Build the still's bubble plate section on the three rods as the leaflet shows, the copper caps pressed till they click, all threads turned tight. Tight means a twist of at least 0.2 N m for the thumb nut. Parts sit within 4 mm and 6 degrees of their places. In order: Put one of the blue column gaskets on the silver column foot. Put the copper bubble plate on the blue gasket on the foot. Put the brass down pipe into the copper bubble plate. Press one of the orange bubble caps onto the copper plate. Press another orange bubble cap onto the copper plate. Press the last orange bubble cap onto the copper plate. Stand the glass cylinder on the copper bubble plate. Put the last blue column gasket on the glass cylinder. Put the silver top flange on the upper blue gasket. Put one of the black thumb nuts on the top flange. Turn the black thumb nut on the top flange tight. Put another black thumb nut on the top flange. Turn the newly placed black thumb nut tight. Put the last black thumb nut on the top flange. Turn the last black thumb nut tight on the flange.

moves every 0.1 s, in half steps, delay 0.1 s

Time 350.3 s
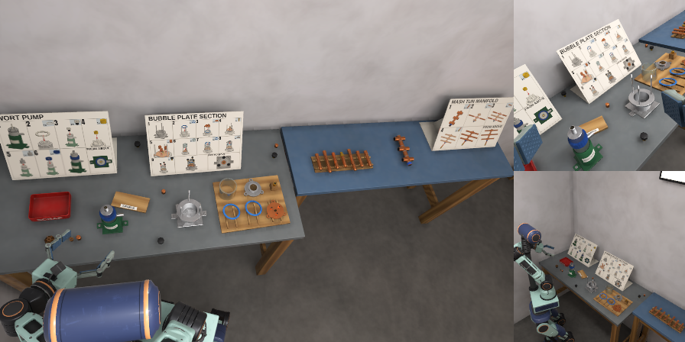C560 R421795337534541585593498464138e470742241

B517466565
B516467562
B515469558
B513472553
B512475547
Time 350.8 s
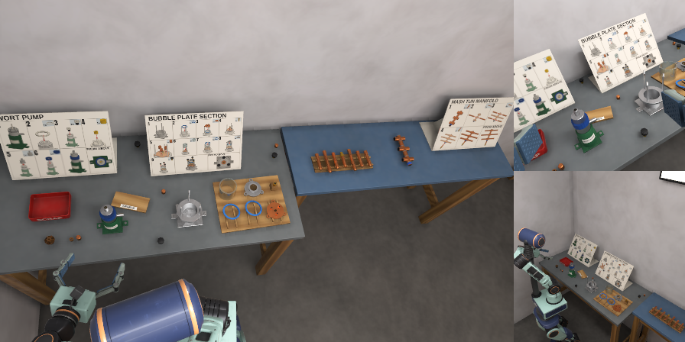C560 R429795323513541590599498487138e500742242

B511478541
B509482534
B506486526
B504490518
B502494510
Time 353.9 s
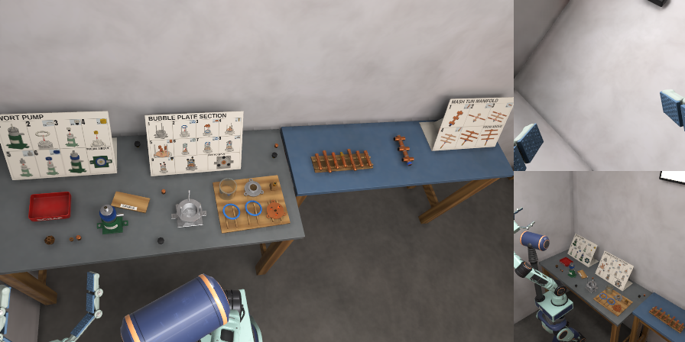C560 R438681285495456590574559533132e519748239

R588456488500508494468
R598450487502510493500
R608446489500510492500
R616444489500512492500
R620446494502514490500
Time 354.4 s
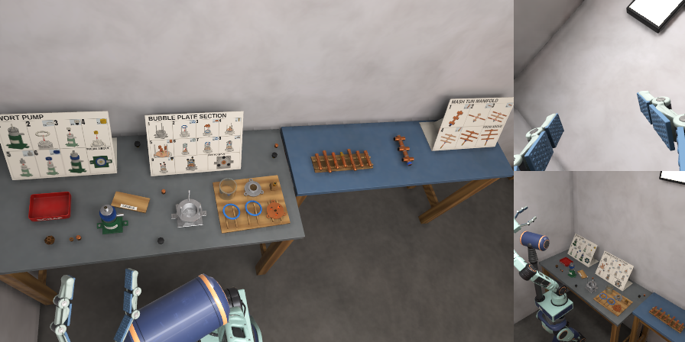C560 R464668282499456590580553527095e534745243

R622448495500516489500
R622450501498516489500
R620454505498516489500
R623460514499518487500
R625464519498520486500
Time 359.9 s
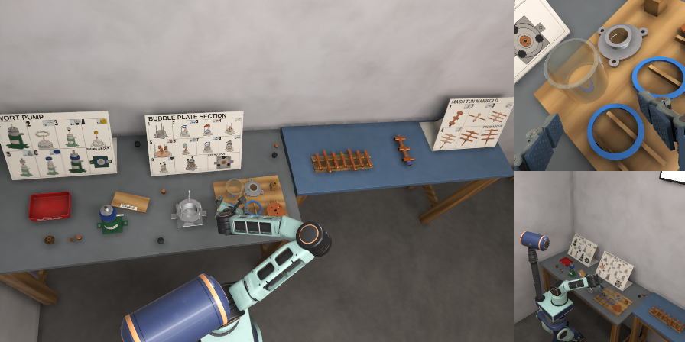C560 R537878416516577562593508465095e590770343

hold
hold
R506514495
R510530490500500497496
R509534492
R500532494
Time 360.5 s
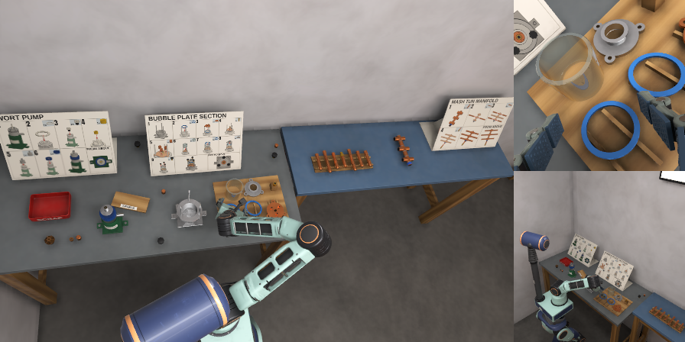C560 R538881415517577562593508465094e591773345

R497530494
R497526494
R497516497
hold
hold
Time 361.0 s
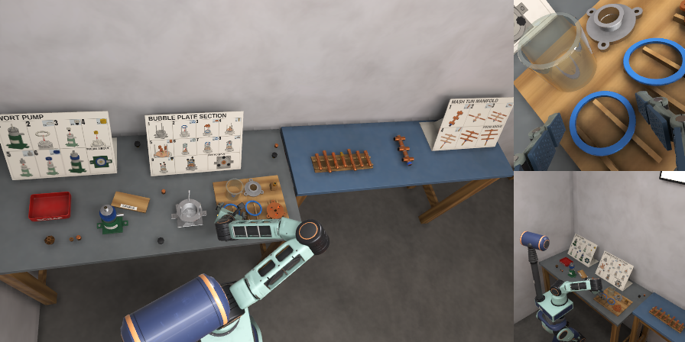C560 R538888414517577562593507465091e592781349

hold
R501500501500500500485
hold
R500500500
hold
hold
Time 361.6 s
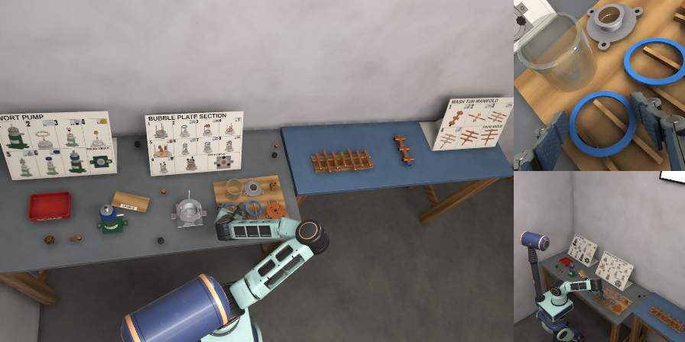C560 R538888414517577562593507465079e592781349

hold
R500500500500500500496
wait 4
R504474504
R507446507e490442469
R507432507500498500500e484428457
R504430510501494499500
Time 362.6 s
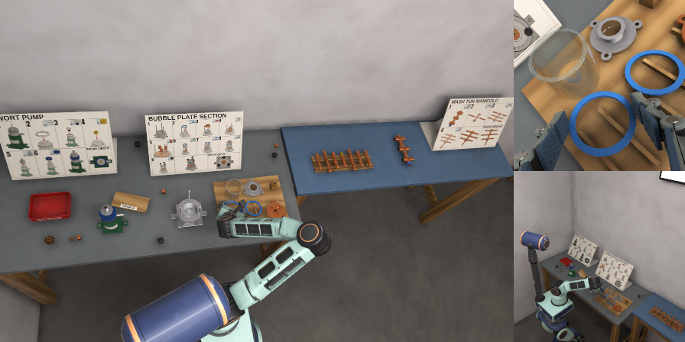C560 R539879415517577562593507465079e591771343

R490428510503482500500
R471424510504466502500
R459424512507454502500
R450426511508448500500
R446432507508444500500
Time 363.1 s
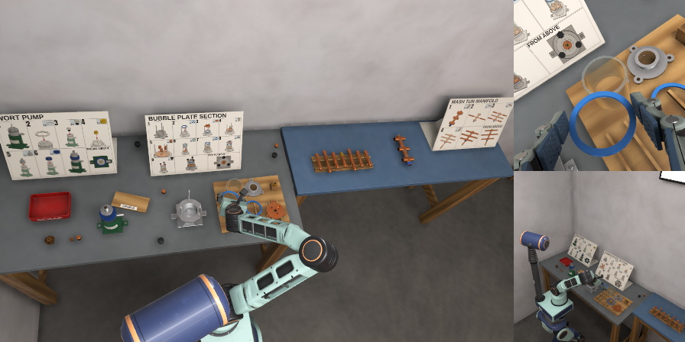C560 R532860417499575567599508492079e588757328

R443438504508442503500
R443450501508442503500
R445462497508444503500
R444476490508444503500
R442486486508444500500
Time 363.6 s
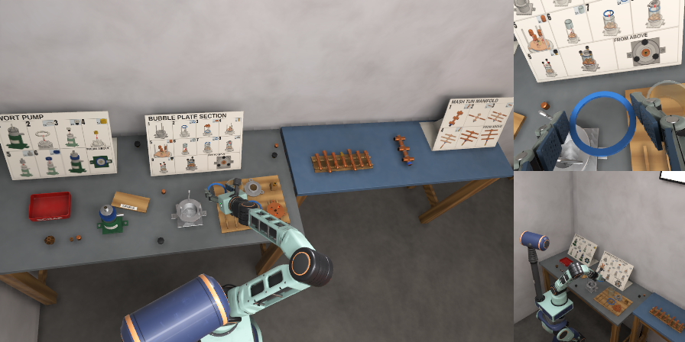C560 R517846417463569562589507545079e577743314

R440496483508444500500
R438504478507444502500
R440510474507444502500
R443516474507446502500
R450516476506454500500
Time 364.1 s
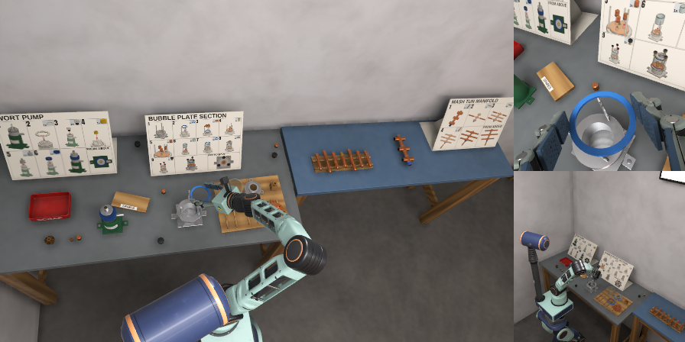C560 R500847411435565539553502585079e573742322

R461514482503464500500
R478506488503480500500
hold
R501500499500500500500
hold
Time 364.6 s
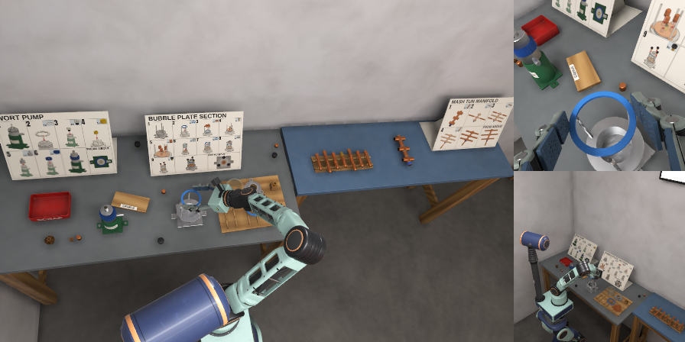C560 R494849408428564526533500594079e575747330

hold
hold
R496508501503500500500
R493516501504500499500
R494518500
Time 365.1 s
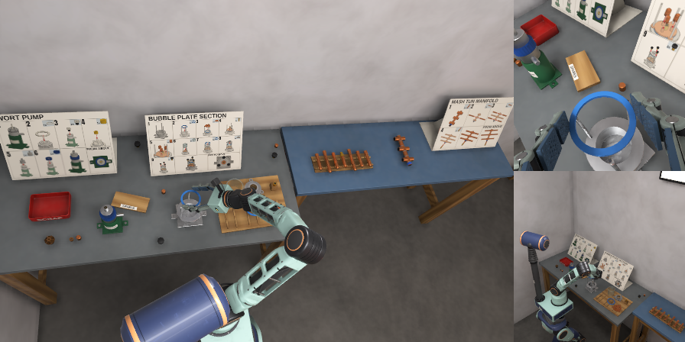C560 R493851408428564526533499594079e575747331

R499518499
R500522500
R501528501
R500540500
R500552500
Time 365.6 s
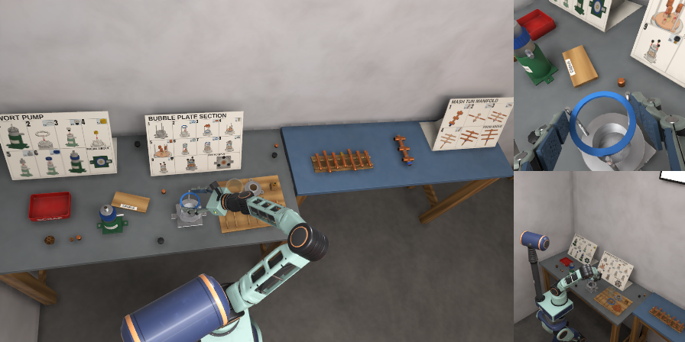C560 R493857408428564527533498594079e579752335

R500558500
R500558500
R500556500
R500554500
R500542500
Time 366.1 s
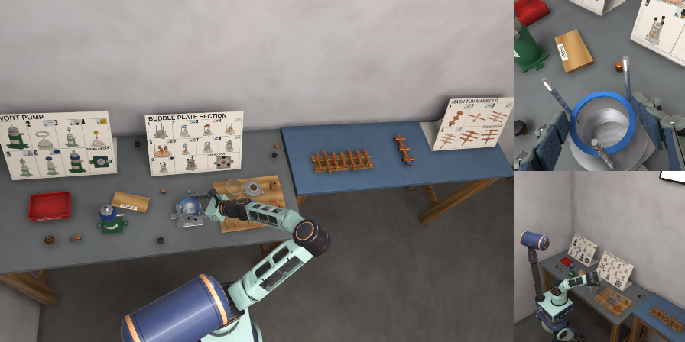C560 R493873408428564527533498594079e587766343

R499528499
R501514499
R501504499
hold
hold
R500500500500500500510
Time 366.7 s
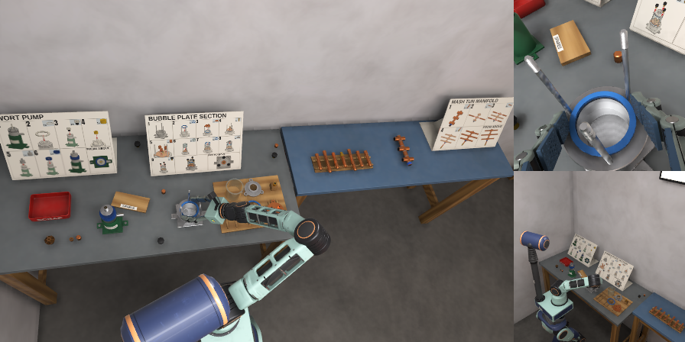C560 R493879408428564527534498594079e589772346

R500500500501500501508
hold
hold
hold
hold
R500476500
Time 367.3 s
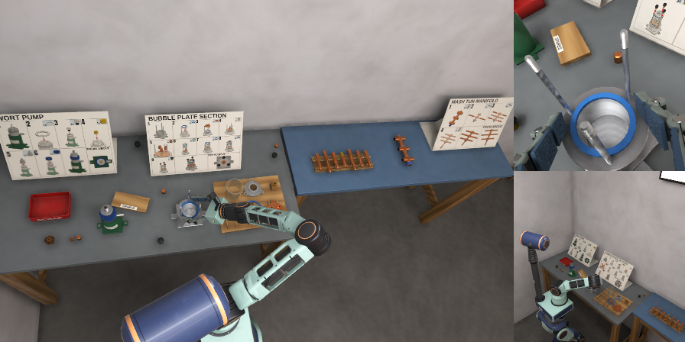C560 R493879408428564527534498594087e590773346

R500452500
R500436500
R500428500
R500426500
R500426500
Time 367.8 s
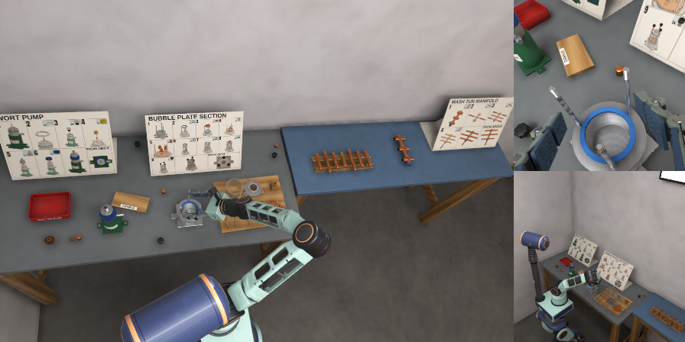C560 R493865408428564527534497594087e584760339

R500428503
R499432501
R500442500
R501458501
R500476503
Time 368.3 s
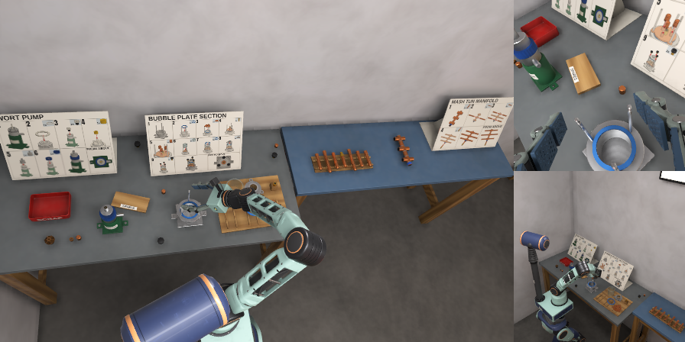C560 R493846408428564527534497594087e574745328

hold
R500500500
R500502500500500500500
R500500500
R503498503499502499500
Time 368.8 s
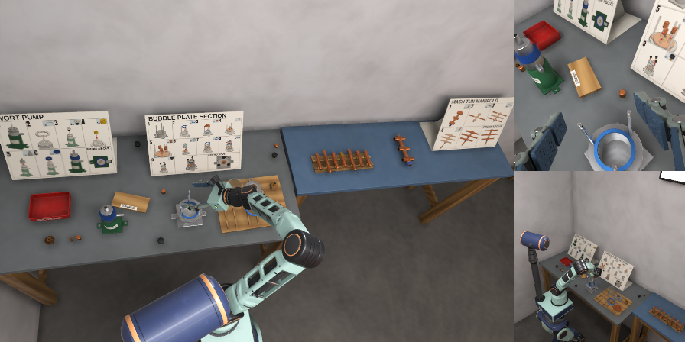C560 R493843408428564527533498594087e572744327

R511492509499506499500
R521486516499514499500
R533478526500522497500e488484470
R541470532500530497500e483480461
R553464538499536496500e473472457
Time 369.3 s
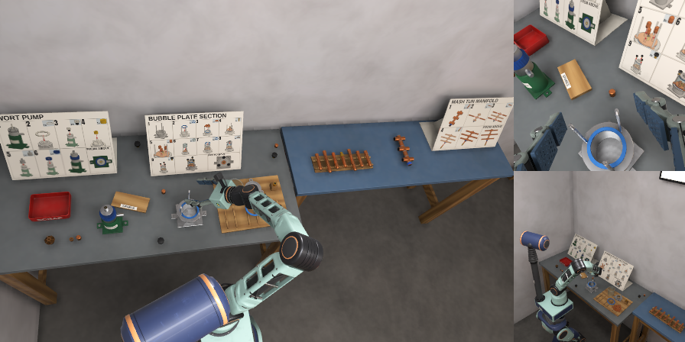C560 R497840412432565534543498590087e570741323

R562462540499542496500e463468452
R571460540499550496500e453468451
R580460538499554496500
R585462535499558499500
R592468531499562499500e426474465
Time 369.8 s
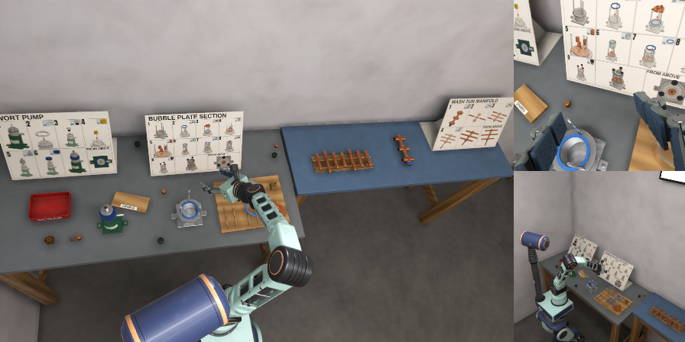C560 R515829422454568557576497565087e557732310

R595476525499562499500
R598482520500564500500
R599492511501564499500
R599504503501564499500
R599514497500564500500
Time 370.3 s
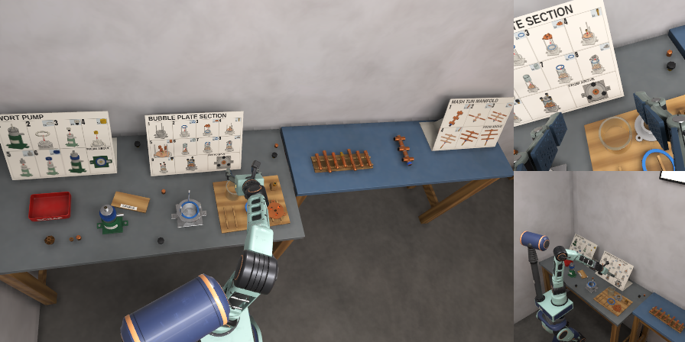C560 R541823428494569572599497511087e534726305

R597522489501560501500
R591528483503556500500
R593534476501554499500
R581538473500550500500e443518559
R570538470501544499500e452520557
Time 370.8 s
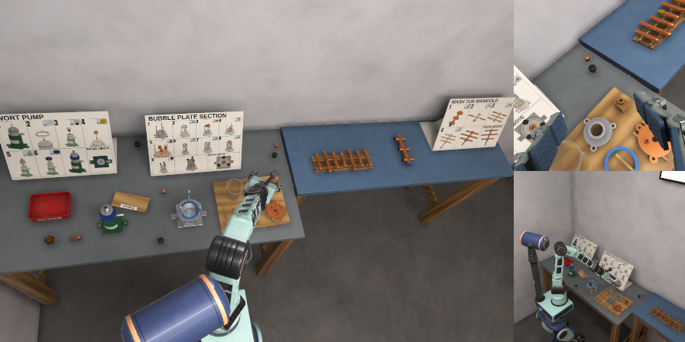C560 R567829425532568566590499457087e517728315

R562536469501538499500e466520551
R553532472501532499500e476518545
R540526476500524500500e482516536
R527518482500516500500e486512526
R516510491500510500500e492506515
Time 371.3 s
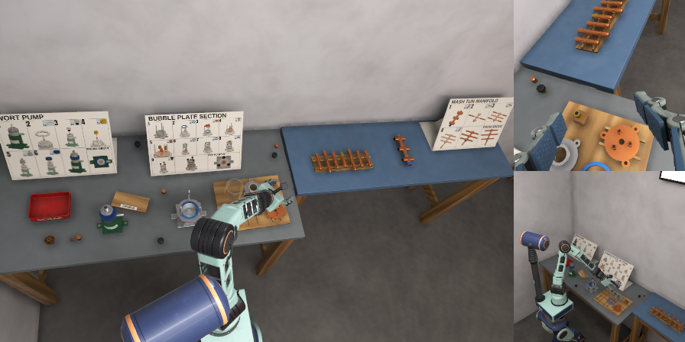C560 R583838418552567553571500429087e509732328

Re496504507
hold
hold
hold
R500530497499500499484e529500516
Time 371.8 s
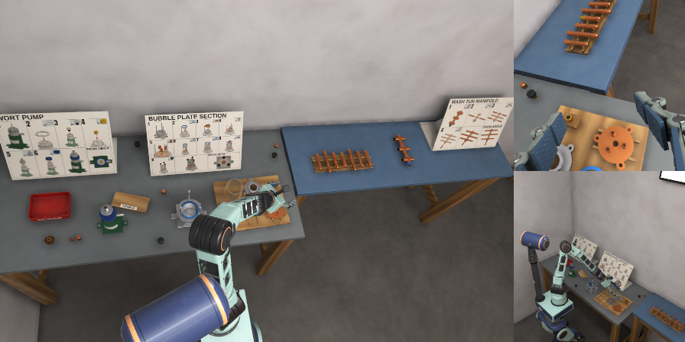C560 R585840416554567550568500426087e508733329

R500562497e550504535
R503584500
R500598500e556530571
R497606500e567538577
R497604500e583542573
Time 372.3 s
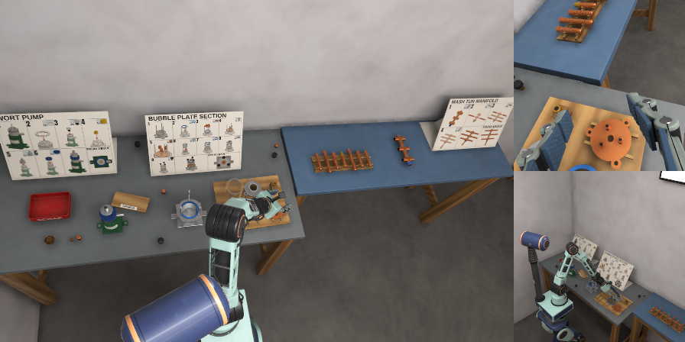C560 R585857416555567550567499426071e519737342

R499584499e579540555
R499560499e563534537
R497532500e538518520
R497512500
hold
